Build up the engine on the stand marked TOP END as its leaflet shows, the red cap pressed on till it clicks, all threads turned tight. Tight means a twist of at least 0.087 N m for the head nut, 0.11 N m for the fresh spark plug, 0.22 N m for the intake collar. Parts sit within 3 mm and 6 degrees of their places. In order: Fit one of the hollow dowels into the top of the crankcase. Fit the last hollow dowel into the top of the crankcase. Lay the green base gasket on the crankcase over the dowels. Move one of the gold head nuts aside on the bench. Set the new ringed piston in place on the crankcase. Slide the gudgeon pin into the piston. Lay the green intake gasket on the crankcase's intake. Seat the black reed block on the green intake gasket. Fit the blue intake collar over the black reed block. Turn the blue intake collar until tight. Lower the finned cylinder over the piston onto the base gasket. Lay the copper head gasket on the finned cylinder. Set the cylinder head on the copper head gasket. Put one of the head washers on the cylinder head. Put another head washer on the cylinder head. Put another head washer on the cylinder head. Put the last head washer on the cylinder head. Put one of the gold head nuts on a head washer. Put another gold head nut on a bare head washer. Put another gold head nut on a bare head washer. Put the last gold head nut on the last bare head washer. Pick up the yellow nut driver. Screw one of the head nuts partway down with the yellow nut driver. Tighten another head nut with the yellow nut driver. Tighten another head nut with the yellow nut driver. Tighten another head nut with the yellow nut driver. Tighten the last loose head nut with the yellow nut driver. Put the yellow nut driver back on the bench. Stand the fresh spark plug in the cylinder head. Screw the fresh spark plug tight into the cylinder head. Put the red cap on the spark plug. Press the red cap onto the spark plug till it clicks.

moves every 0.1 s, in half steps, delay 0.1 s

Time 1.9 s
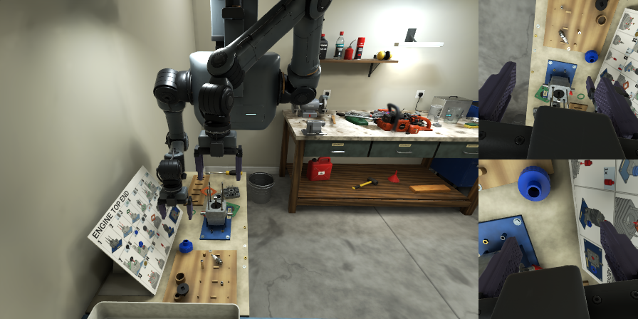C528 R438662432500600500400500502094e425619521 L486590391500600500400500502094e543478426

hold
B501503500
B503510500
B506520500
B509529500
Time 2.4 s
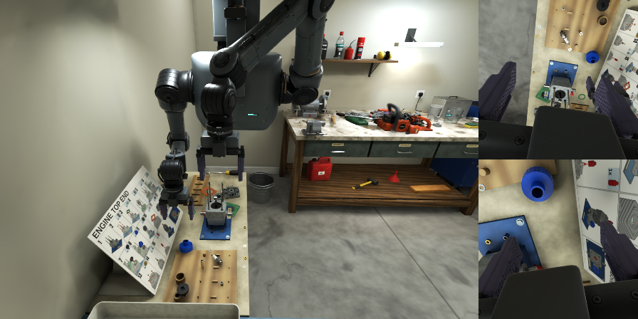C528 R441662431500600500400500502094e426619520 L488590390500600500400500502094e545478426

B512538500
B514546500
B516553500
B517558500
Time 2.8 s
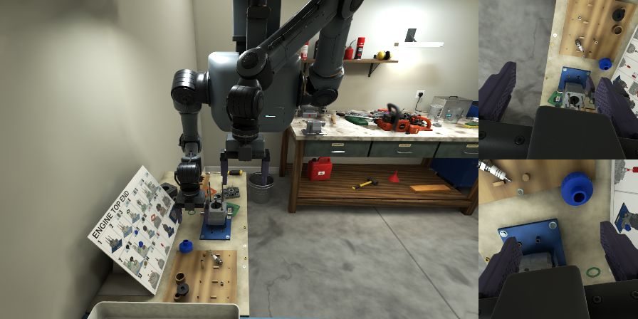C528 R459662425500600500400500502094e442619515 L506590384500600500400500502094e560478421

B518561501
B519563501
B520564500
B519563500
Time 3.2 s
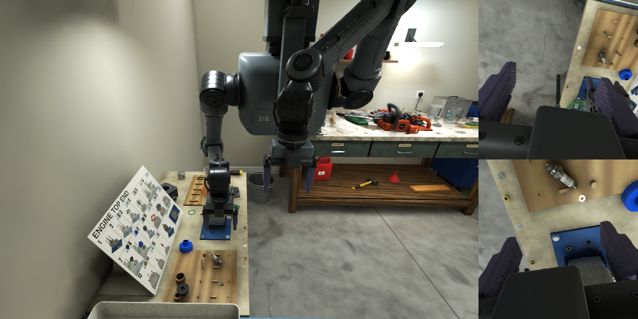C528 R486662416500600500400500502094e469619506 L533590375500600500400500502094e587478412

B518561500
B517557500
B516551500
B514544500
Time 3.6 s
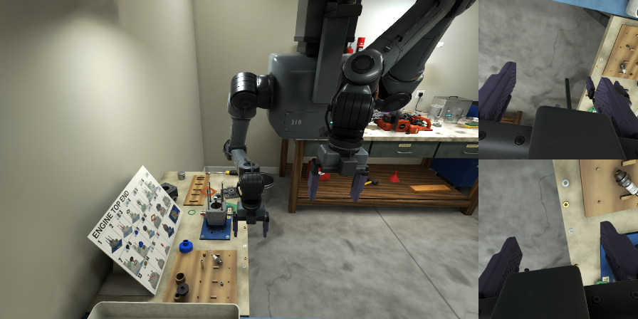C528 R512662408500600500400500502094e495619498 L560590367500600500400500502094e614478404

B511536500
B508528500
B506519500
B503509500
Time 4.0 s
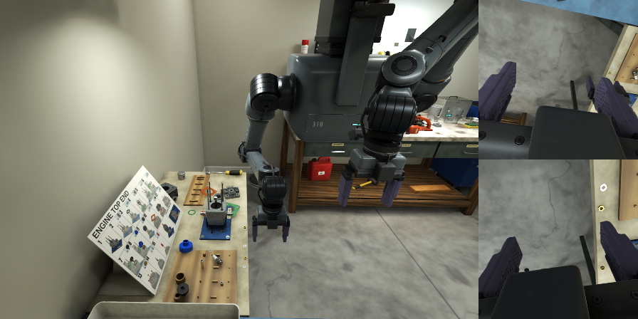C528 R527662403500600500400500502094e512619492 L574590362500600500400500502094e631478398

B500502498
B499499493
B500499486
B501501479
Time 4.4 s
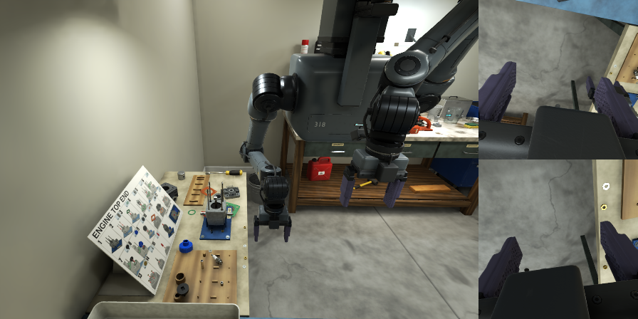C528 R527662404500600500400500503094e514619492 L574590362500600500400500503094e632478397

B500501472
B500501465
B500501459
B500502454
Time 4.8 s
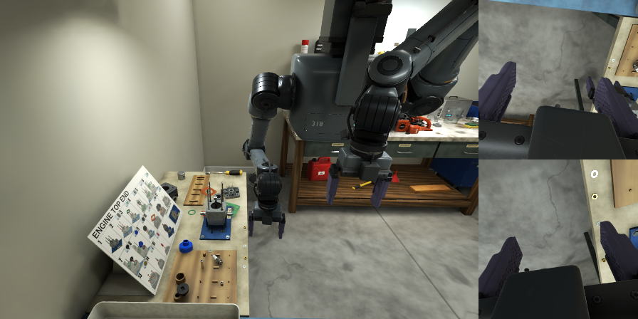C528 R523662409500600500401500512094e518619498 L565590364500600500401500512094e627478394

B500502449
B501502443
B501501438
B500501433
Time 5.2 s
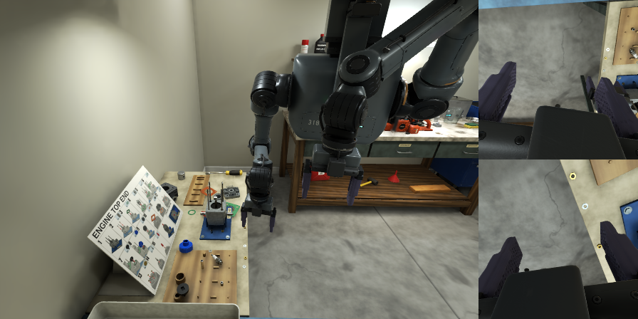C528 R516662420500600500404500528094e525619508 L551590368500600500404500528094e617478388

B500502429
B500502426
B500502423
B500502421
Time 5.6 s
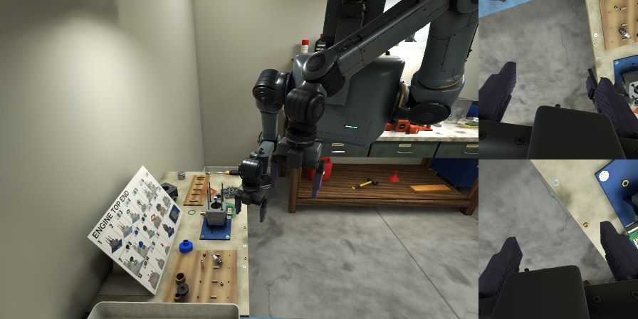C528 R510662436500600500413500549094e538619519 L532590377500600500413500549094e602478382

B501502419
B501502418
B500502417
B500502417
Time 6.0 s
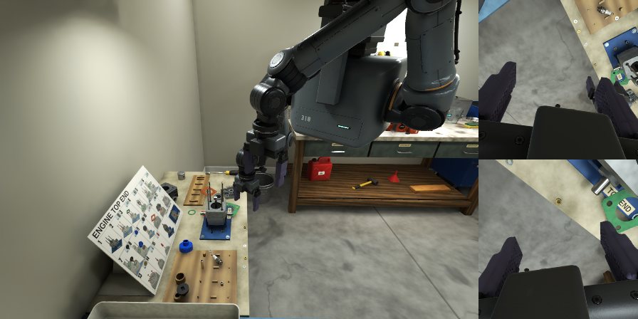C528 R507662455500600500428500569094e555619529 L514590393500600500427500569094e583478380

B500502417
B501502417
B501502419
B500502421
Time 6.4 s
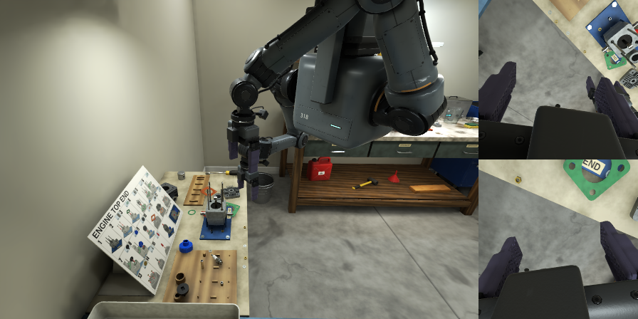C528 R510662475500600500447500585094e574619534 L501590413500600500447500585094e564478383

B500502424
B500502427
B500501431
B500501435
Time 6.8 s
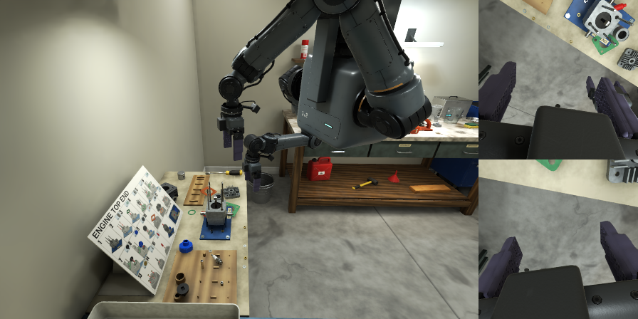C528 R516662492500600500468500595094e593619534 L493590433500600500468500595094e548478390

B501501439
B501502444
B500502449
B500501455
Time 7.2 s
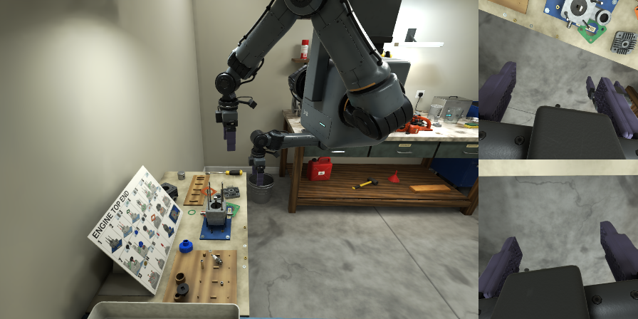C528 R523662504500600500486500599094e607619532 L490590450500600500486500599094e536478399

B500501461
B500501467
B500500474
B500500481
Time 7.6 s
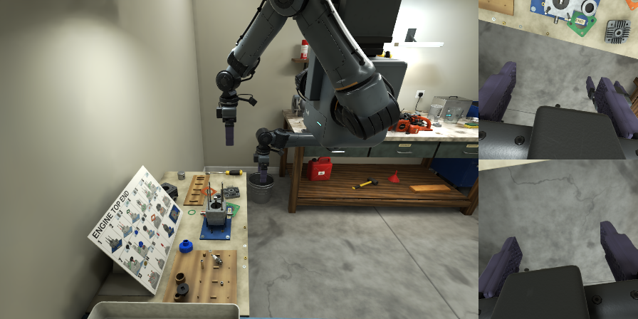C528 R530662510500600500497500600094e617619528 L491590461500600500497500600094e529478405

B500500487
B500500493
hold
hold
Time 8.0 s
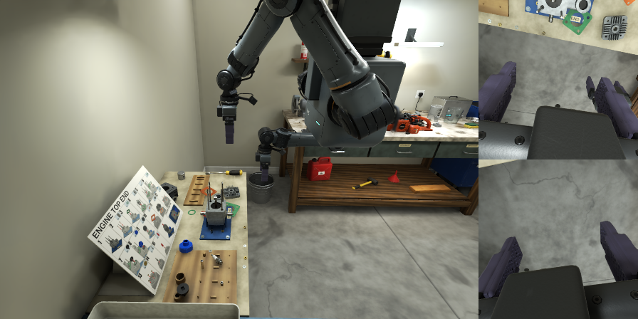C528 R531662512500600500501500600094e620619527 L491590465500600500501500600094e527478408

L500496497500486500500
L501492493500470500500
L504488487500450497500
L504482484498430496500
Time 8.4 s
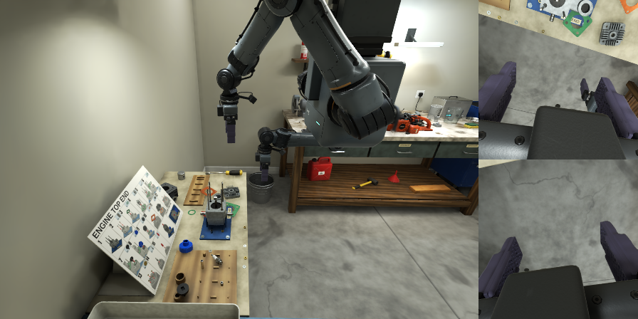C528 R531662512500600500501500600094e620619527 L491589463500600500485500599094e527478406

L504478482497414497500
L504476476497406497500
L505476474497402497500
L505474477497400497500e496502463
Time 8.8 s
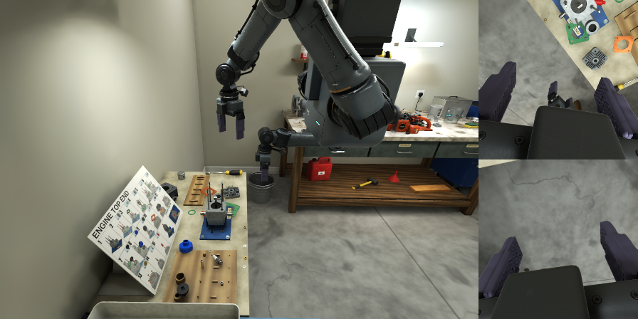C528 R531662512500600500501500600094e620619527 L492584459503600500427502569094e524479398

L505474477494400497500
L504474476494400497500
L504476476494400497500
L505474477493400496500
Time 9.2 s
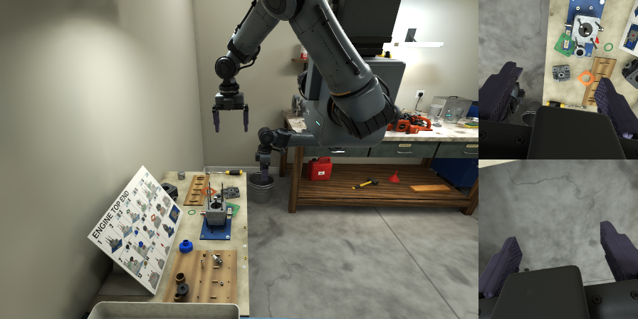C528 R531662512500600500501500600094e620619527 L493579454505600500400505499094e523480390

L505474477491400497500
L505474477491400497500e501504473
L507476476491400497500
L504476476490400499500
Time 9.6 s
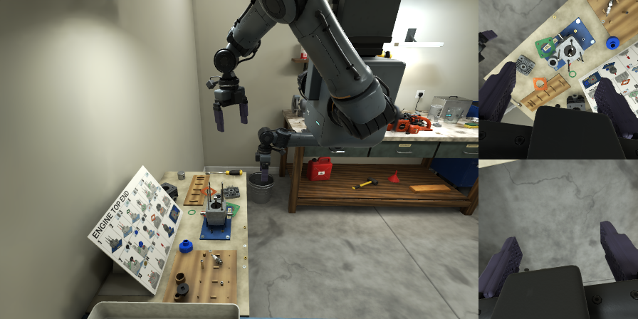C528 R531662512500600500501500600094e620619527 L494573448508600499429505430094e522482383

L504476476489400497500
L505474477489400497500
L505474477489400497500e504502479
L504474476489402497500e518488487
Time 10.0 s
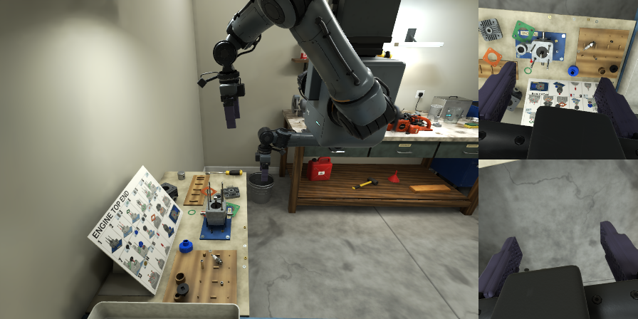C528 R531662512500600500501500600094e620619527 L495567443511599499497499400094e521484377

L504474476487402499500e524482490
L505474477486400498500e525482491
L505476477486400498500e521486490
L505474477484402499500e522486491
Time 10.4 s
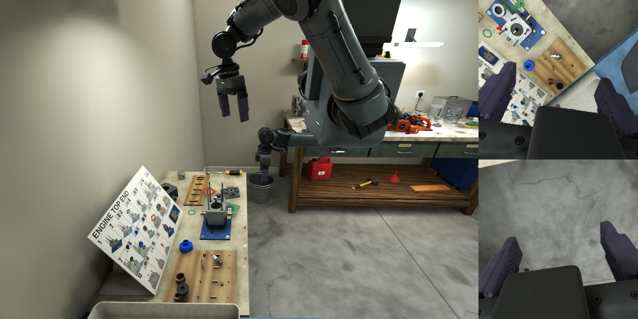C528 R531662512500600500501500600094e620619527 L496562438514599499566490426094e526481374

L504474476484402499500e525482494
L504476476484402499500e524484492
L505476477483402498500e522486494
L505474477483400498500e521488495
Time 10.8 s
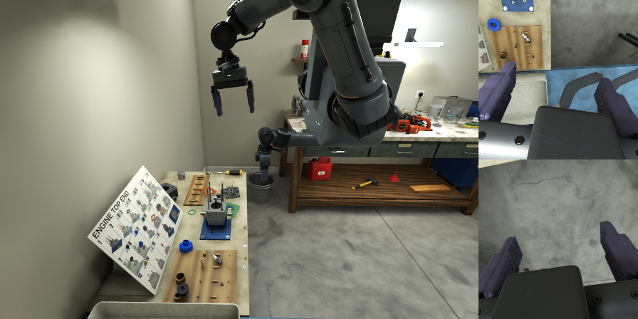C528 R531662512500600500501500600094e620619527 L497556433516599498598484492094e531478372

L504474476482402499500e527484498
L505474474482402499500e521486498
L505474477480402498500e524486501
L505476477479404499500e523486502
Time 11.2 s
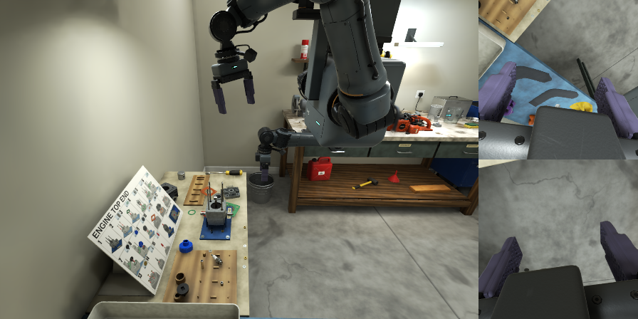C528 R531662512500600500501500600094e620619527 L498550427519598498576487563094e536475371

L504478479480412500500e526486505
L504480482484426499500e517490502
L504486487487446499500e507496501
L501490493492464500500e501498499
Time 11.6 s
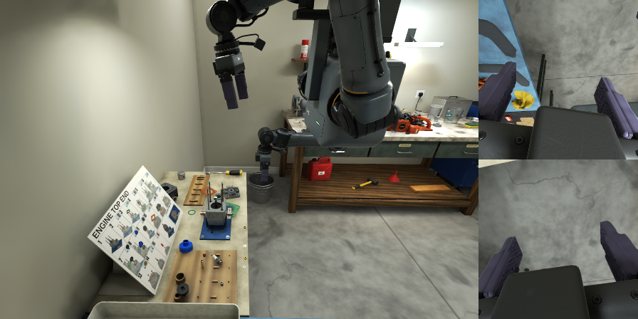C528 R531662512500600500501500600094e620619527 L499545423521598497525497597094e541472371

L500496497497482500500
hold
hold
hold
hold
